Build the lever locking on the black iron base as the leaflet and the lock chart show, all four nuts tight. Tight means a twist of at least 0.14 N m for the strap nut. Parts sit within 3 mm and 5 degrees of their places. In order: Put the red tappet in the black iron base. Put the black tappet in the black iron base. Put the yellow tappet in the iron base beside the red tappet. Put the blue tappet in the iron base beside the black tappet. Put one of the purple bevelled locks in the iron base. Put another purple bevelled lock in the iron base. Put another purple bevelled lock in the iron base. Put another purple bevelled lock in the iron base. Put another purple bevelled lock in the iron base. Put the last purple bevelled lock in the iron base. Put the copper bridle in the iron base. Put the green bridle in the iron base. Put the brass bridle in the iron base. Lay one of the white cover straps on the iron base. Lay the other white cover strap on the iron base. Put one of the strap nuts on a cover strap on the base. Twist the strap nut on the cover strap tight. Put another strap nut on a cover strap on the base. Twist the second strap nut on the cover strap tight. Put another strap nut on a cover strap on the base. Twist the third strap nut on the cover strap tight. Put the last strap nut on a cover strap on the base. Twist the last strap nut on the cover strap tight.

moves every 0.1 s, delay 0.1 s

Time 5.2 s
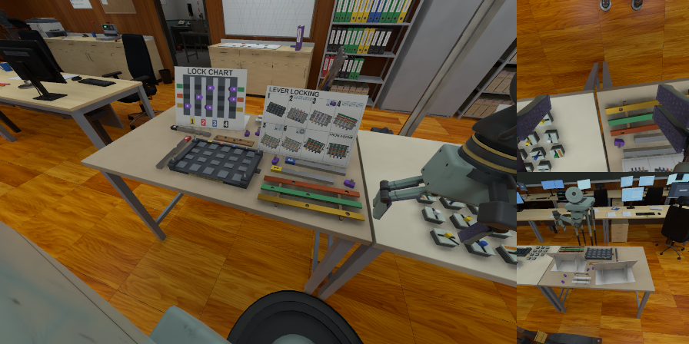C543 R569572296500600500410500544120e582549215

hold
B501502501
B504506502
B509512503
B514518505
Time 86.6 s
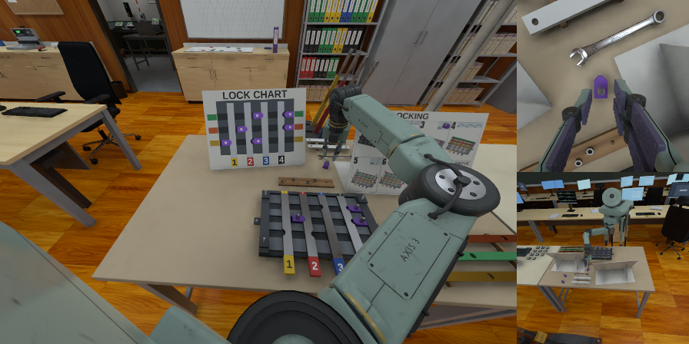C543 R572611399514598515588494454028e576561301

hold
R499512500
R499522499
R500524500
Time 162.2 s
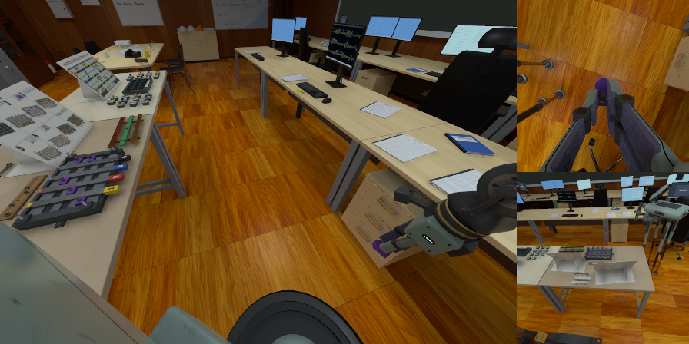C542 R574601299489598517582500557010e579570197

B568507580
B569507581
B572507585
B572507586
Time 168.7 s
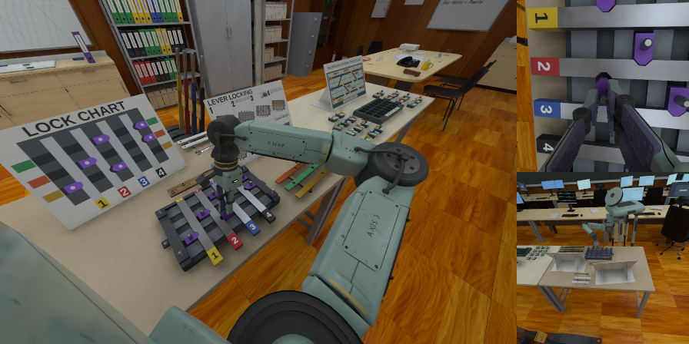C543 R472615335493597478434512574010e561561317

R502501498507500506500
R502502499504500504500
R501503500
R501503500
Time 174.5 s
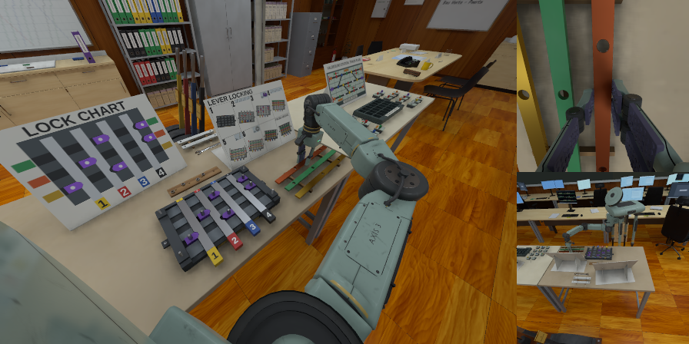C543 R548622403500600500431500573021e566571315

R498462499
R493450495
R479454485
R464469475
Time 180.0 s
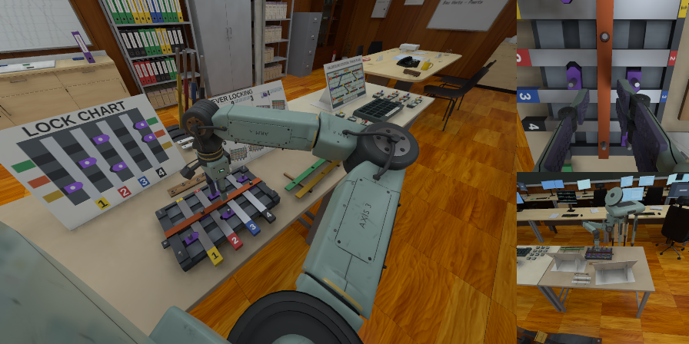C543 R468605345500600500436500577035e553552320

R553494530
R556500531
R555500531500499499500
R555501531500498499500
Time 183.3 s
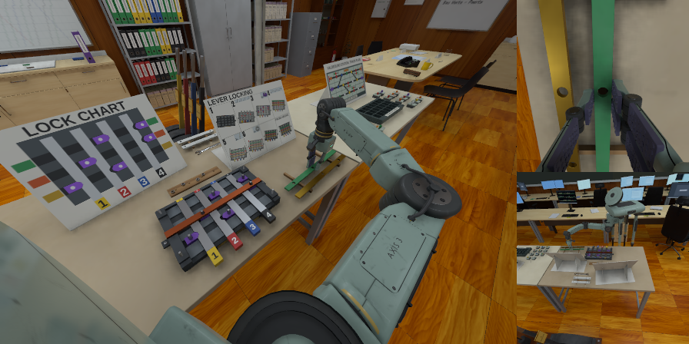C543 R557622395500600500431500573022e574571306

hold
hold
hold
hold
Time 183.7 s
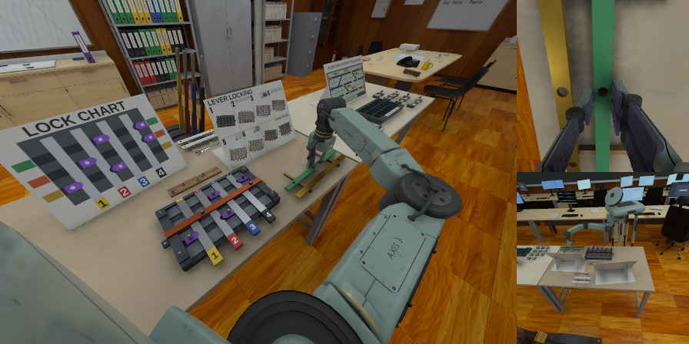C543 R557622395500600500431500573022e574571306

hold
hold
hold
R500490500
R500478500500501500500
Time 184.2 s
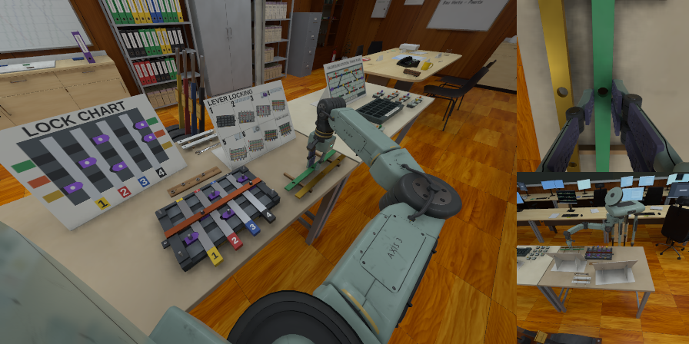C543 R557622395500600500431500573022e574571306

R497460498500505500500
R492448493500511499500
R479456482500523499500
R467473470500533500500
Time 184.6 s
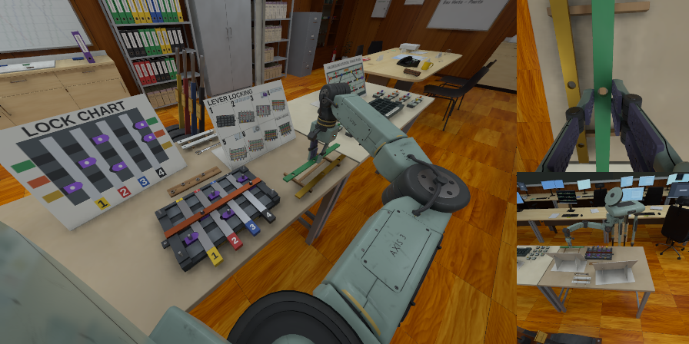C543 R555608393500600500437500578022e573564306

R461488465500538500500
R462495466500539501500
R462499467499540501500
R464499469499539501500
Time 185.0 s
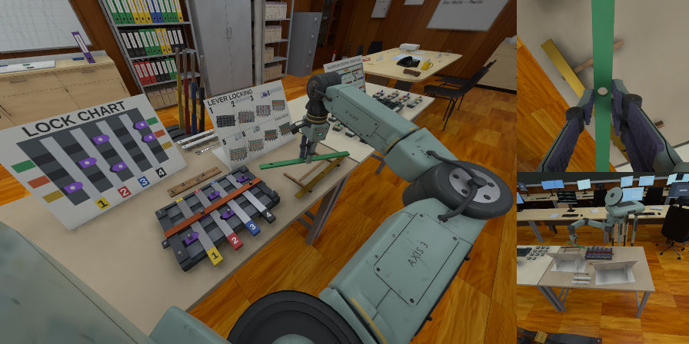C543 R541601380501600501486499599022e577558299

R466499471500538501500
R466499471500540501500
R467498473500540501500
R465499476499540501500
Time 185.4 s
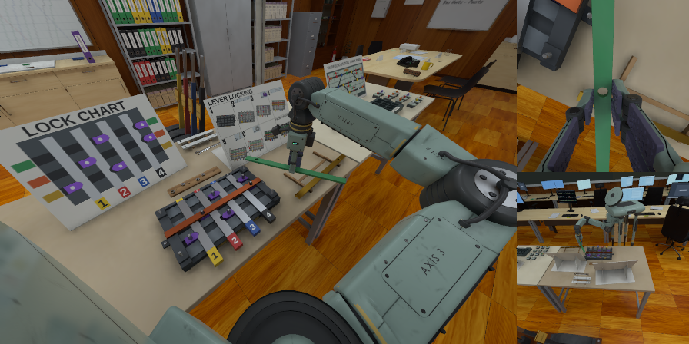C543 R528601369501600501536499593022e578553295

R463499482499538501500e492490506
R461499487500538500500e490498514
R459499490500539500500e487501520
R457499492500540501500e485502523
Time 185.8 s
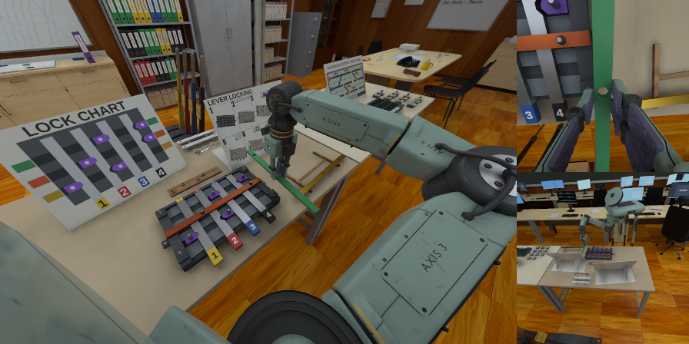C543 R511601360501600500586499551022e575548296

R457498494500539501500e481496522
R456499495500539500500e479499525
R453499494500540500500e476503528
R451499494500539501500e473505529
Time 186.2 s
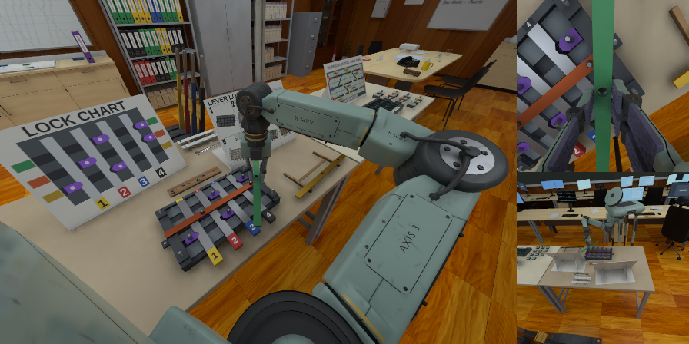C543 R493601357501600500600499494022e567547306

R448498494500539501500e468501529
R445499493500539500500e463502530
R443506492500533500500e460499528
R448514493500525500500e462498523
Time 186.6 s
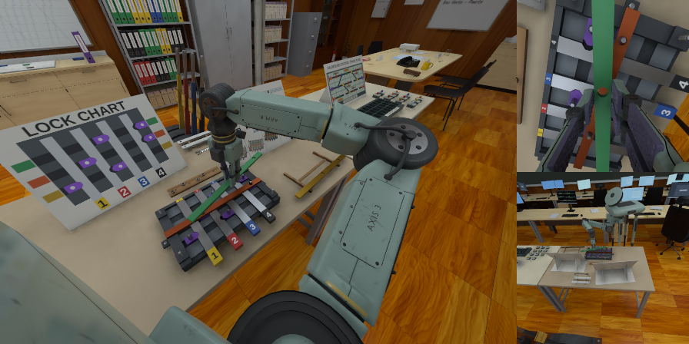C543 R471602354501600500580499440022e553548319

R465520495500514501500
R484521498
R496514500
R500504500
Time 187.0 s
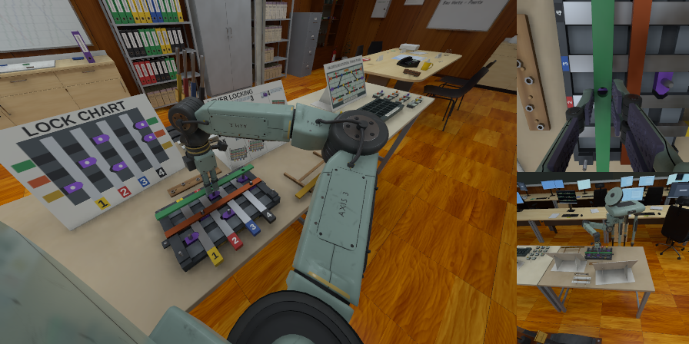C543 R456610352500600500564499423022e542549326

hold
hold
hold
R501500500
R501501500
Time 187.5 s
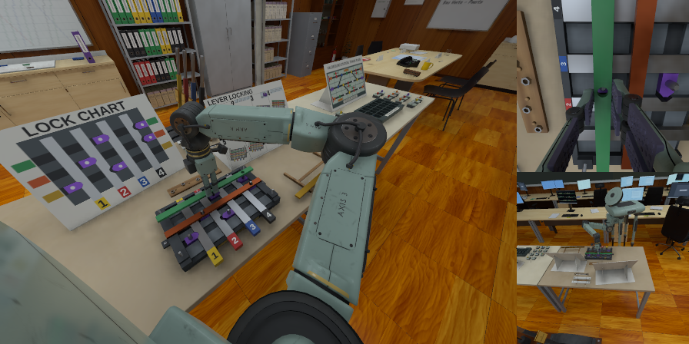C543 R455611352500600500564500423022e542550326

R500503500
R500504500
R500504500
R500503500
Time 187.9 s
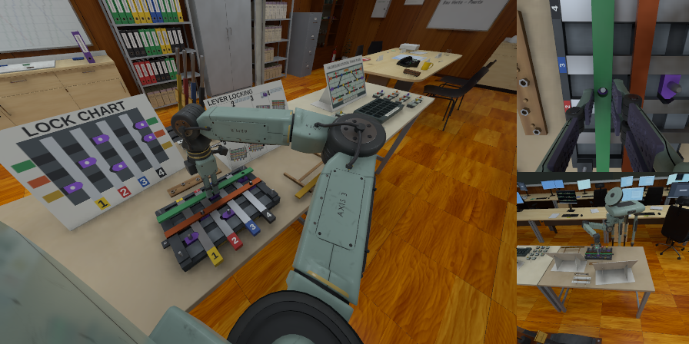C543 R456613352500600500564500423022e542551326

R500504500
R500504500
R500504500
R500503500
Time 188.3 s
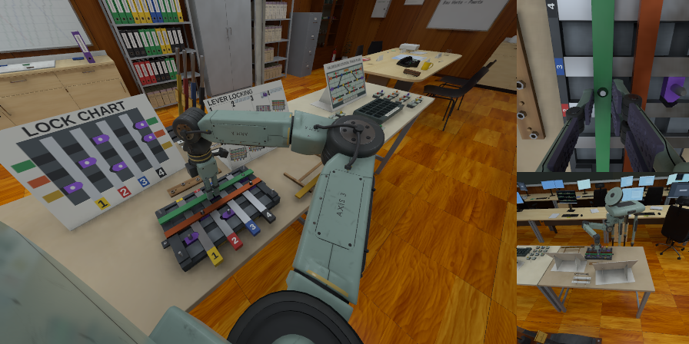C543 R456615352500600500564500423022e542552327

R500504500
R500504500
hold
hold
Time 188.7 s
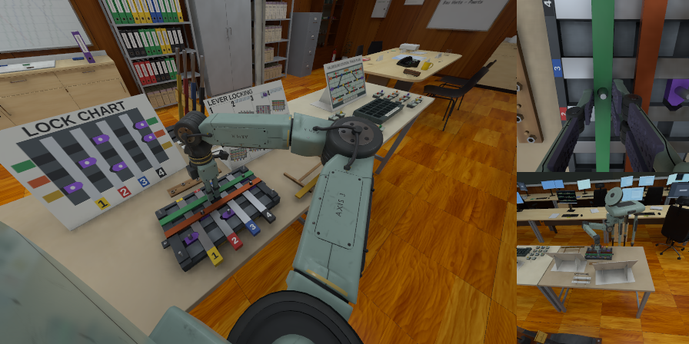C543 R456617352500600500564500423022e542552327

R500501499500500500510
hold
R500500500
hold
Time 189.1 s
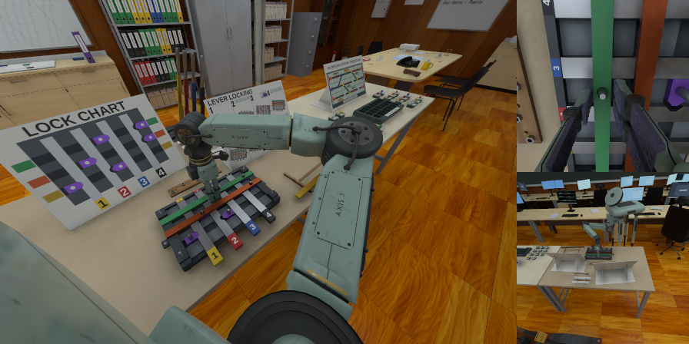C543 R456617352500600500564500424031e542553327

R500498500
R500488500
R502476501500500500503
R514465504
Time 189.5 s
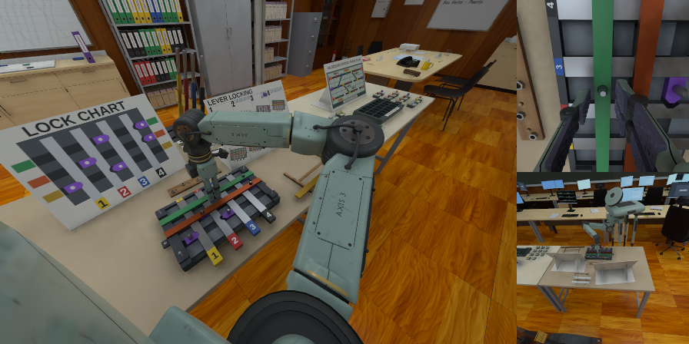C543 R456614352500600500564500423032e542552327

R528462508
R545474514
R557489518
R563499519500499500500e539511477
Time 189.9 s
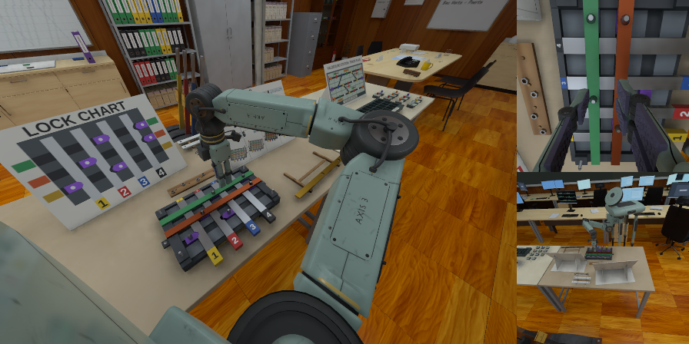C543 R469602357500600500564500424035e550546320

R564500519e536512476
R563501519500499499500e531511477
R563501519500499499500
R563500519500498499500
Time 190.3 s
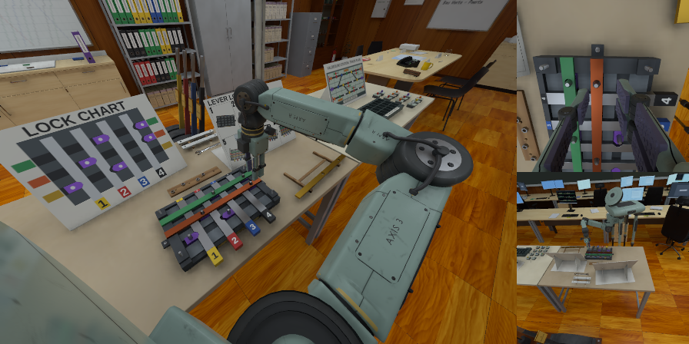C543 R496601365500600500566500424035e565551310

R562500519
R562500519
R562501519500499500500
R563500519
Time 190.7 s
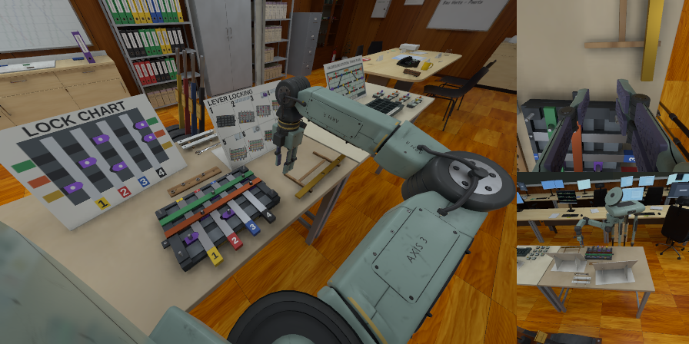C543 R523601373500600500567500426035e574554301

R561500519500499499500
R562500519
R560503518501499499500
R554516516
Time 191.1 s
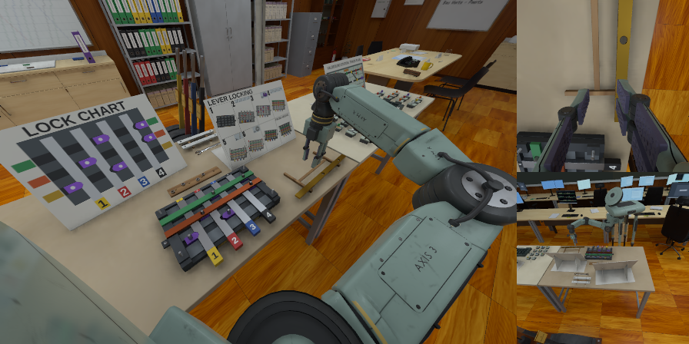C543 R549601380499600499568500427035e578557297

R542529513
R525534509500499499500
R508529504
R499516501501500499500
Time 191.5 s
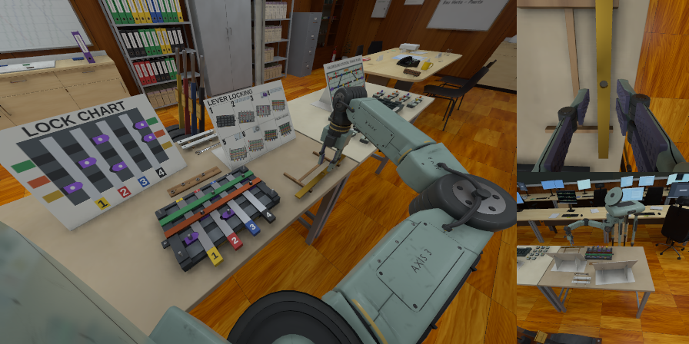C543 R564612385499600499569500428035e579563297

hold
R500500500
hold
R500501500
R500508500
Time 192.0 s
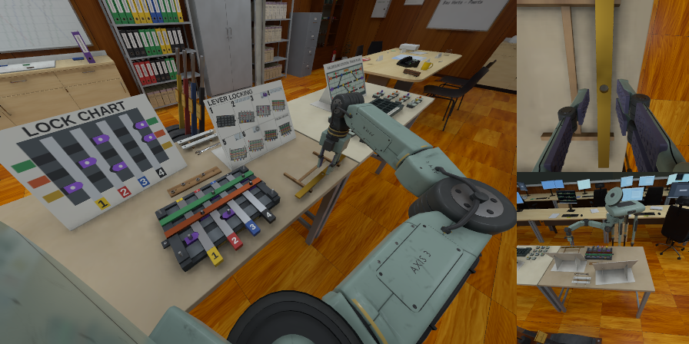C543 R564615385500600500569500427035e580564296

R501516499
R501517499
R501514500
R500508500
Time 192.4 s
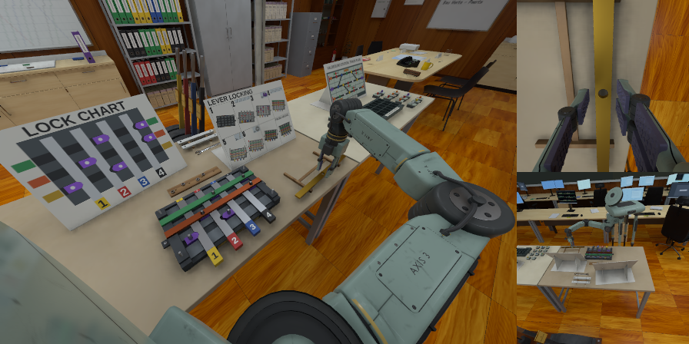C543 R564620385500600500569500427035e581567296

R500503500
hold
hold
R500500500500500500476
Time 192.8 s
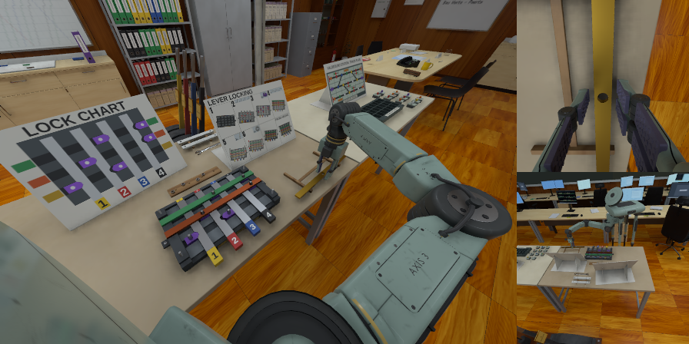C543 R564622385500600500569500427035e581568296

hold
hold
hold
hold
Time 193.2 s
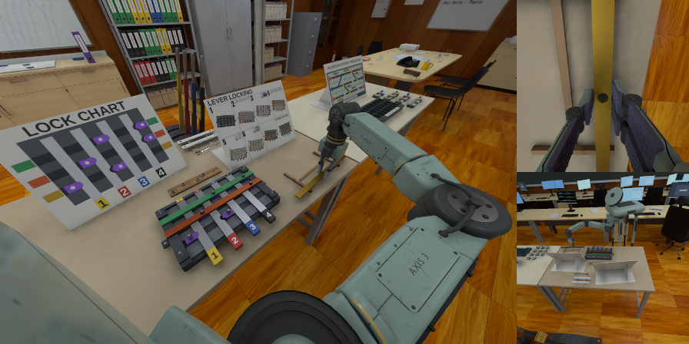C543 R564622385500600500569500427022e581568296

hold
hold
hold
hold
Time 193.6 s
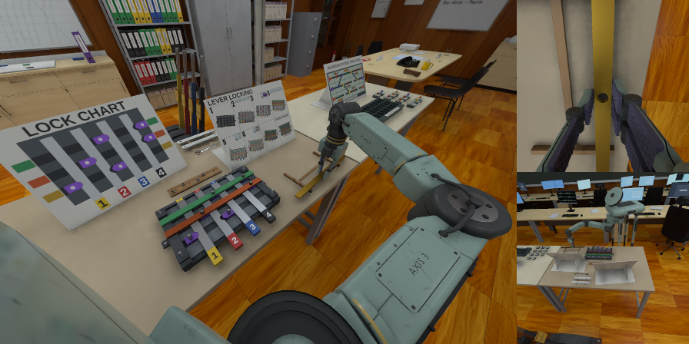C543 R564622385500600500569500427022e581568296

hold
hold
hold
R500490500
R500479500500499500500
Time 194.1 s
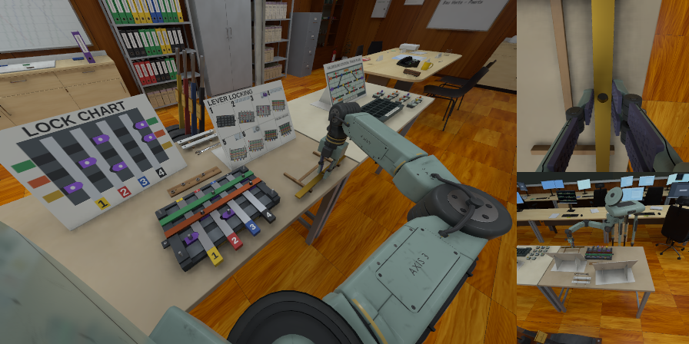C543 R564622385500600500569500427022e581568296

R498462499500496500500e496486502
R493450496500490500500
R479455489500478500500
R465470481500468500500
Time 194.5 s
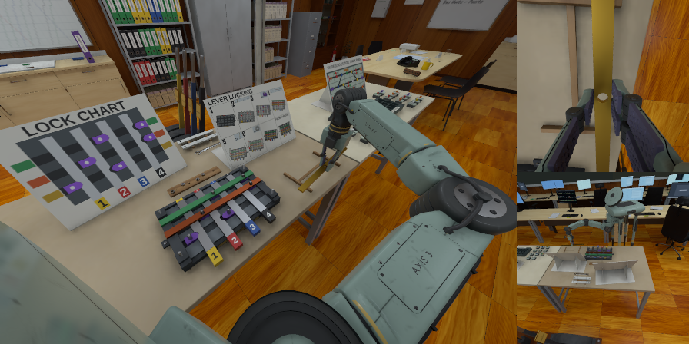C543 R563609384500600500574500433022e580562296

R458486477500463500500
R458494477500462500500
R461499478499462500500e501491494
R462499479499461501500e500491496
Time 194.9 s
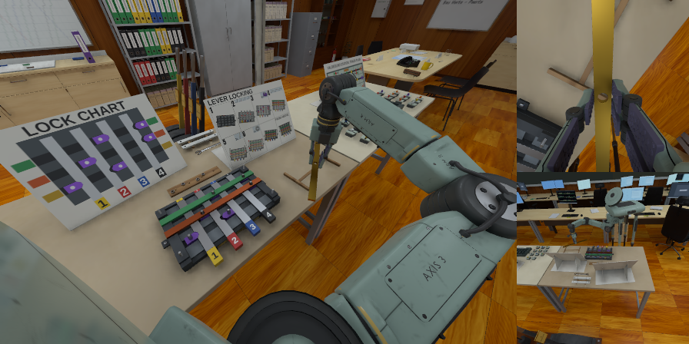C543 R548601375501600501597499477022e581559293

R463499479499461501500e500497499
R465499481500462501500
R466499481500462500500
R465498481500462500500
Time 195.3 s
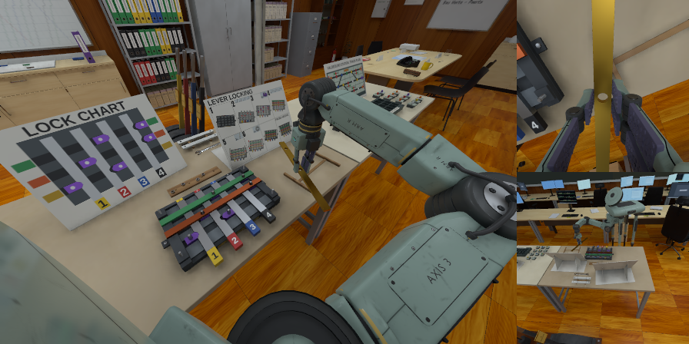C543 R532601367500600500594500534022e581558292

R466499481499462500500e495491504
R466499481499462500500e494490505
R466498481500462500500e494497508
R465498481500461501500
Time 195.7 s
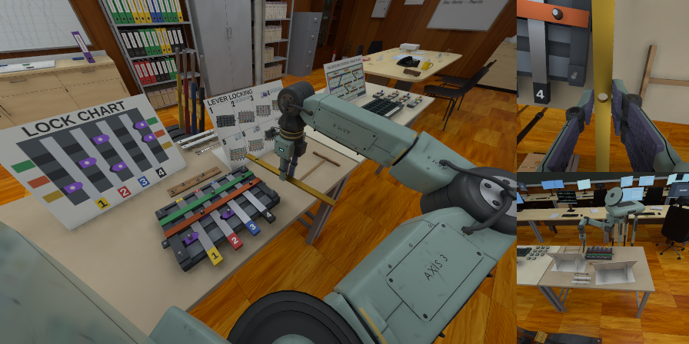C543 R518602359501600500561499579022e579556294

R464499481499462500500
R464499480499463500500e490502516
R462498479500461500500e488490513
R461498478500462501500e486490514
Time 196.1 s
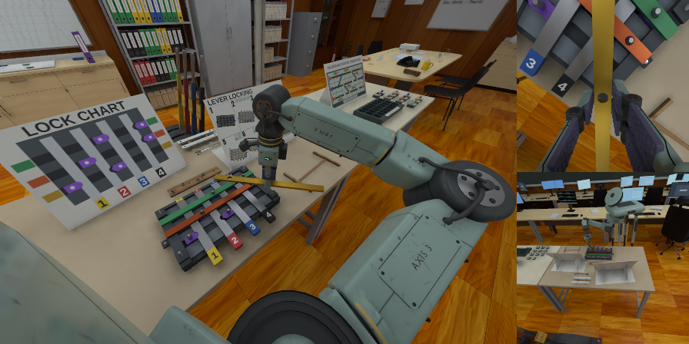C543 R503601351501600500509500600022e576558301

R458498477500463500500e482496521
R454500475500463500500e479503526
R455507475500469500500e476504527
R458515476499477501500
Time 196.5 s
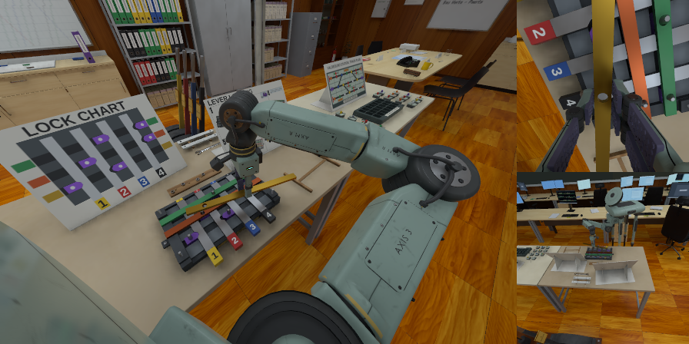C543 R485602341501600501454500589022e568556309

R472520485499488501500
R488520493
R497513498
hold
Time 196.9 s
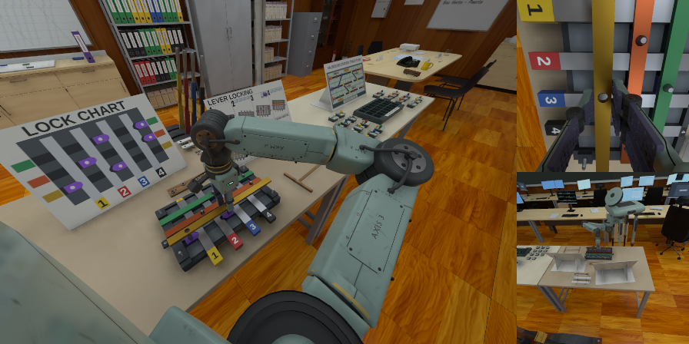C543 R473610334500600500435500576022e561559317

R500499500
hold
hold
R500499500
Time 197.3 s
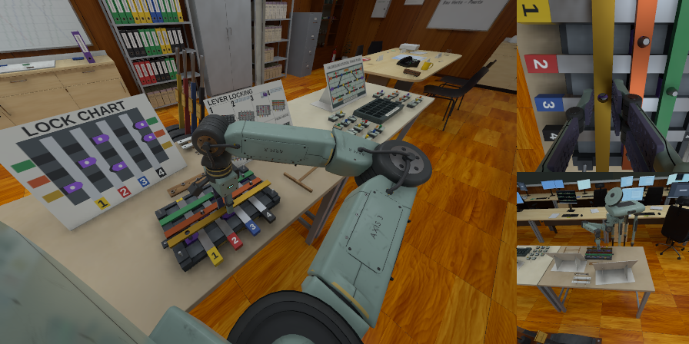C543 R473611334500600500436500577022e561559317

R500501500
R500503500
R500504500
R500504500
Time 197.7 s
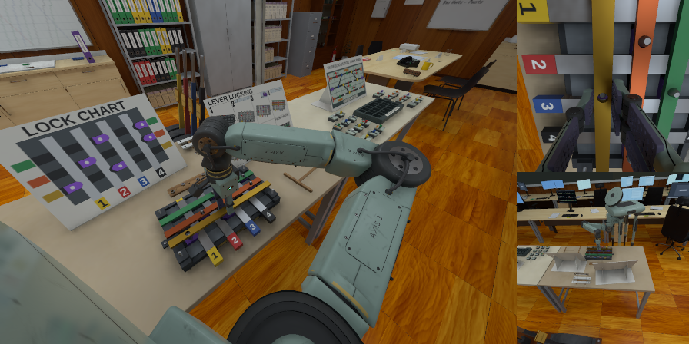C543 R473612334500600500436500577022e561560317

R500503500
R500504500
R500504500
R500504500
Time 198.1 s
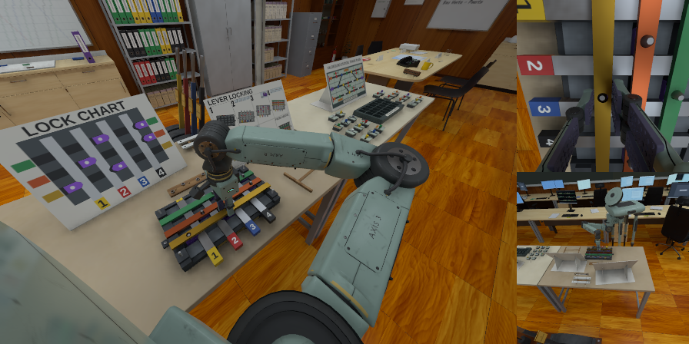C543 R472615334500600500436500577022e561561317

R500503500
R500503499
R500504499
hold
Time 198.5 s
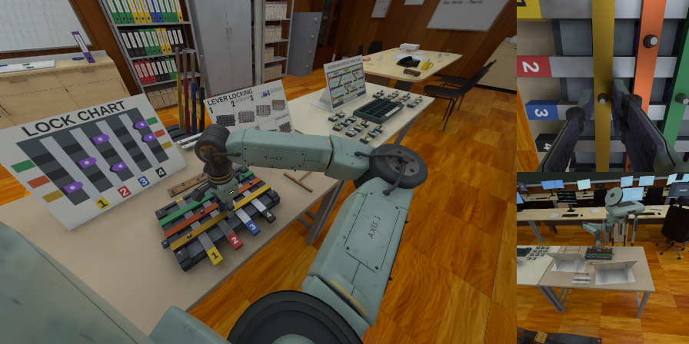C543 R472617334500600500436500577022e561562318

hold
R500501500500499500510
hold
R500500500500500500500
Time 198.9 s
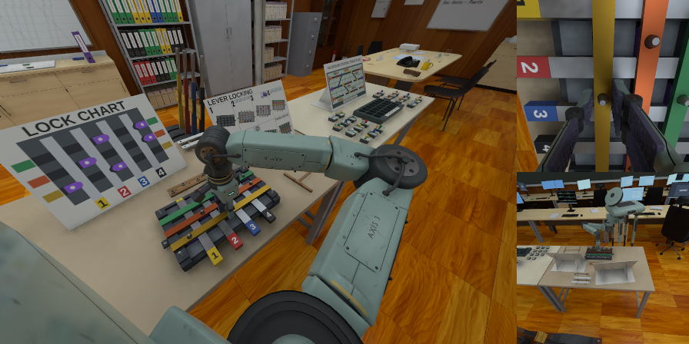C543 R473617334500600500435500576025e561562318

hold
R500498500
R501489500
R503477499500501500508
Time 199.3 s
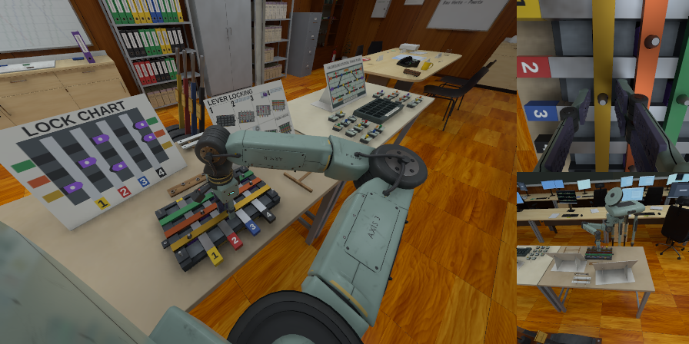C543 R472617334500600500436500577032e561562318

R514465495500507500500
R528461490500514499500
R543474485500520500500
R556488481500524500500
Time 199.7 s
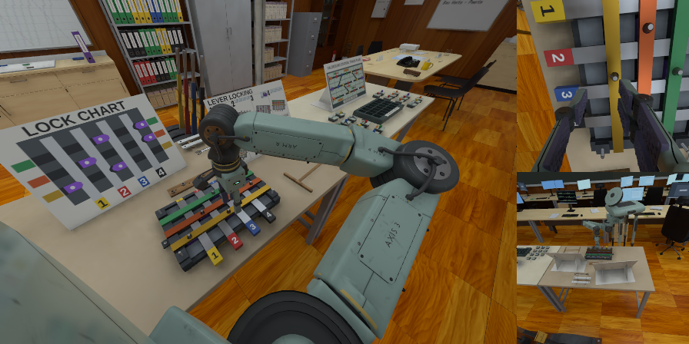C543 R481603331500600501447499585040e566556312

R561498479499526500500
R563500478499529499500
R561501478499530499500e533501427
R561501478499531500500e525493416
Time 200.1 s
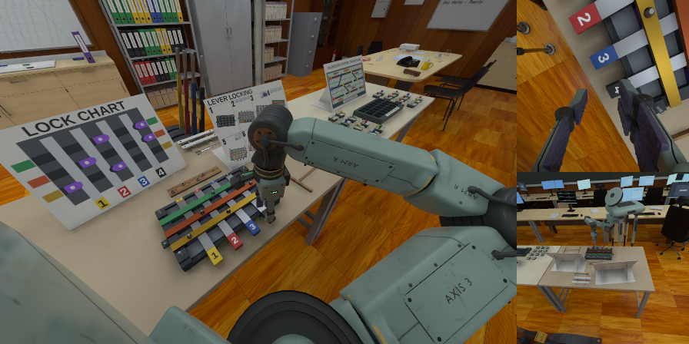C543 R506601323500600501483499599040e583557287

R561500479499531500500e517496417
R562500478499532499500
R561500479499531499500e502502425
R561501479500530499500e492493424
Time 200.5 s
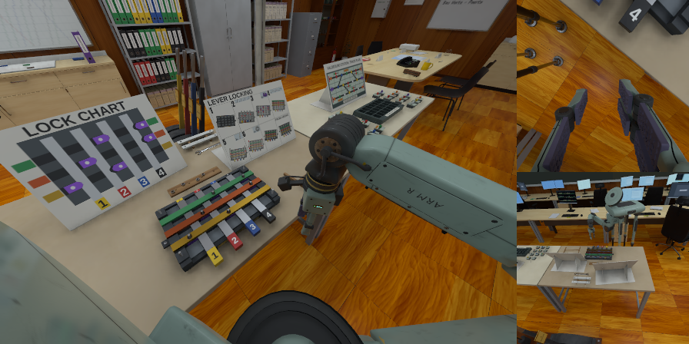C543 R531602314499600500528500596040e592557252

R561500478500529499500e487495431
R560500478500527499500e487503443
R560500479499524500500e487507453
R557500481499521499500e482492459
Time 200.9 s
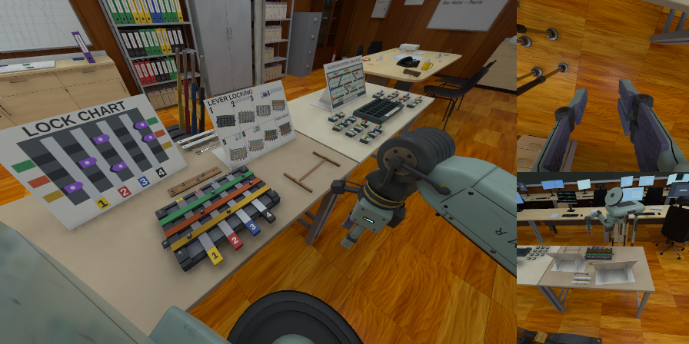C543 R557602304499600500564500577040e588557223

R544500485500515499500e483487470
R532500489500510499500
R516500495500505499500
R506500498
